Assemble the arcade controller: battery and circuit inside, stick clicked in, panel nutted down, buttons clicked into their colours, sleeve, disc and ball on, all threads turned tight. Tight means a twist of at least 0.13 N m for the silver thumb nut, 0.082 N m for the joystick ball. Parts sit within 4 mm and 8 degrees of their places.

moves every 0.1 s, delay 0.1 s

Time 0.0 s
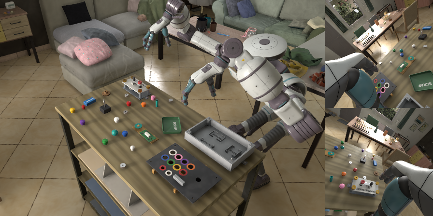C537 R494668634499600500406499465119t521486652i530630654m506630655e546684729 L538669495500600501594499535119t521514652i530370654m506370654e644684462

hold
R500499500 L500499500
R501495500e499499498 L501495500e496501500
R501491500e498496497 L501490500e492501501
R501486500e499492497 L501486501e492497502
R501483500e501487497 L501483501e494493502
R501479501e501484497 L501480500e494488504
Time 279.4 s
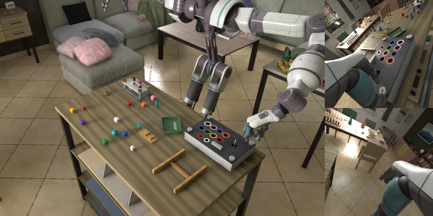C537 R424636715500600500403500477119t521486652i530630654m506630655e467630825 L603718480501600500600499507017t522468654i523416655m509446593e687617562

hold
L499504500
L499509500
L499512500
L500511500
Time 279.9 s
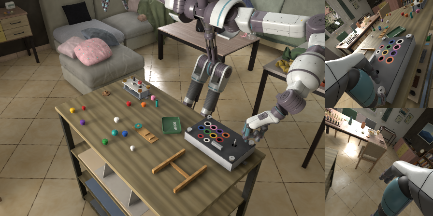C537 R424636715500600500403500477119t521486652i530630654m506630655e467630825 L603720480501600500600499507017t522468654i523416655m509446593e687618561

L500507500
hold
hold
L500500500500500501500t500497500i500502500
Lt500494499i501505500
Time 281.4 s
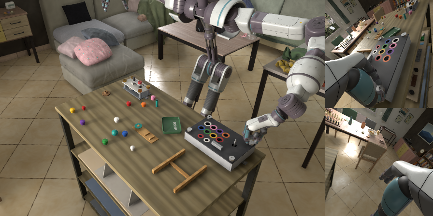C537 R424636715500600500403500477119t521486652i530630654m506630655e467630825 L604722479500600500600500493005t523460653i528423655m509446588e685621559

L499501501501519500500m500500496
L499499499500519500500t503471489i494523489m500500496
L499500498500519500500
L498500497500518500500t505470489m500500496
L498500497500512500500
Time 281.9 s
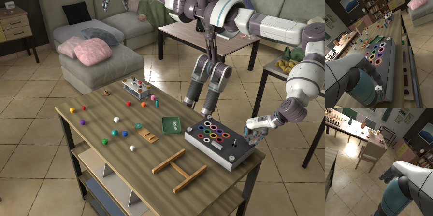C537 R424636715500600500403500477119t521486652i530630654m506630655e467630825 L604722480499600501593501463003t523460653i529426654m509446583e680627554

Lt503471489m500499497
hold
hold
L500500500m500499499
hold
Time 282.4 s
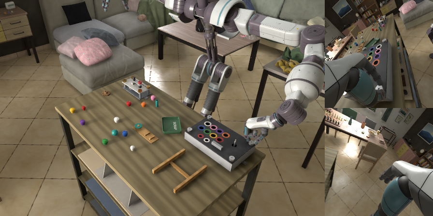C537 R424636715500600500403500477119t521486652i530630654m506630655e467630825 L604722480500600501591501459004t525460653i529426654m509445580e680628553

L499500499
hold
L500500500
hold
hold
Lt504471489i500525489
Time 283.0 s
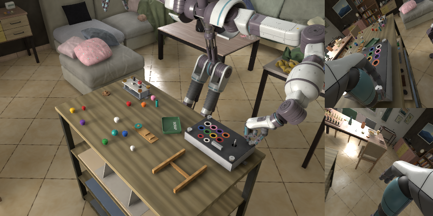C537 R424636715500600500403500477119t521486652i530630654m506630655e467630825 L604722480500600501591501459004t524459653i528426654m509444579e680627553

hold
L500500500
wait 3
L499500497t502482494i500515494
L498500496t500497499i500503499
L498500496t500501500i501500500
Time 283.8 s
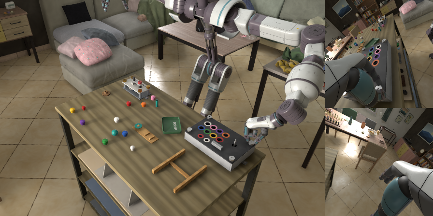C537 R424636715500600500403500477119t521486652i530630654m506630655e467630825 L604722480500600501591501459004t525459653i526425654m509444579e680627553

L498500496i501500500
Lt499500500
Lt499500500i499500500
Lt498503500i500497500
Lt496508500i498492500m500501506
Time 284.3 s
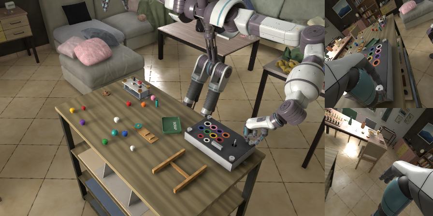C537 R424636715500600500403500477119t521486652i530630654m506630655e467630825 L604722480499600501591501459009t526463653i527422655m509444579e679628553

Lt494508499i497491500m500502509
Li496494500m500502509
Lt499501500i498499500m500500507
Lt500499500m500499505
Lm500500503
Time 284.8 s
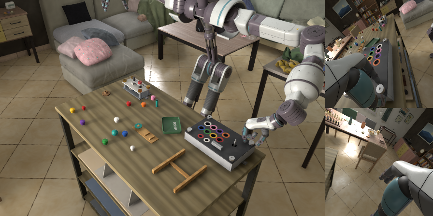C537 R424636715500600500403500477119t521486652i530630654m506630655e467630825 L603722479499600501591501459019t521470653i523415655m509446591e679628553

Lt500499500m500500502
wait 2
L499490501t500503500i499497500
L497480503
L484475511500498500500
L470480522500497499500
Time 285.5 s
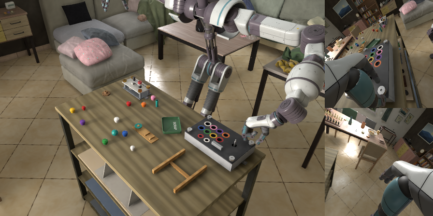C537 R424636715500600500403500477119t521486652i530630654m506630655e467630825 L603717480499600500591501459022t521471653i522413655m509446592e681626554

L458487530500497500500
L453493533500496500500
L451497534500496501500
L451500534500495500500
L452501534501495501500
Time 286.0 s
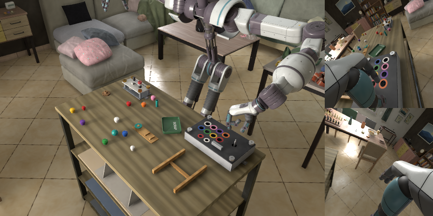C537 R424636715500600500403500477119t521486652i530630654m506630655e467630825 L581713496500600500594500465022t521472653i522412655m509446593e682624555

L452502534501495501500
L452502534500495501500
L451503534500495501500
L451503534500495501500
L451503534500495501500
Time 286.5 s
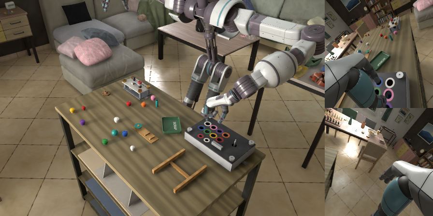C537 R424636715500600500403500477119t521486652i530630654m506630655e467630825 L557714513500600501597500474022t521472653i522412655m509446593e677629551

L452503534500494501500
L452503534500494501500
L452503534500494501500
L451502534500494501500
L451502534500494500500e469526482
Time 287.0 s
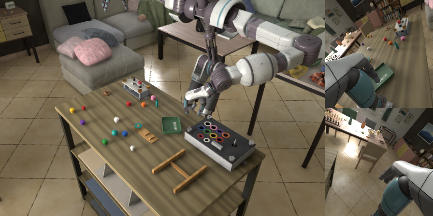C537 R424636715500600500403500477119t521486652i530630654m506630655e467630825 L533715531500600501599500484022t521472653i522412655m509446593e666641544

L452503534500495500500
L452502533500495501500
L452502534500495501500
L452502534500494501500
L451503534500495500500
